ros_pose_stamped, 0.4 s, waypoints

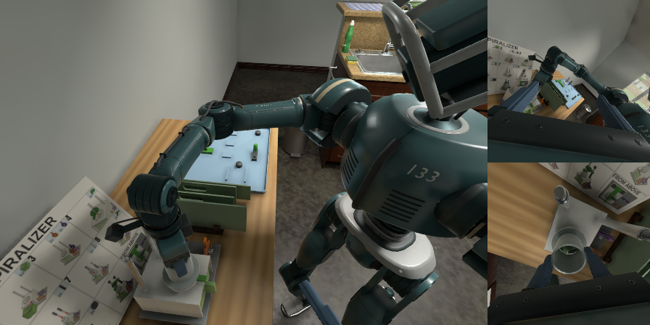R 539 -111 197, -1 2 -100, 4 -100 -2, 58. L 483 135 423, -7 -99 -10, -91 2 42, 110. Base. Camera 537 190 715, -35 -66 -66, -89 46 1
right_pose: {position: {x: 0.5393, y: -0.1109, z: 0.1965}, orientation: {x: -1.000, y: -0.018, z: 0.006, w: 0.008}}
right_gripper: {position: 0.0582}
left_pose: {position: {x: 0.4833, y: 0.1345, z: 0.4228}, orientation: {x: 0.611, y: -0.421, z: 0.343, w: 0.576}}
left_gripper: {position: 0.1100}
base: {forward: 0.0000, left: 0.0000, turn_left: 0.000}

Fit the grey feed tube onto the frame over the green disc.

right_pose: {position: {x: 0.5395, y: -0.1120, z: 0.1948}, orientation: {x: -1.000, y: -0.017, z: 0.005, w: 0.010}}
right_gripper: {position: 0.0482}
left_pose: {position: {x: 0.4832, y: 0.1346, z: 0.4229}, orientation: {x: 0.611, y: -0.421, z: 0.343, w: 0.576}}
base: {forward: 0.0000, left: 0.0001, turn_left: 0.000}
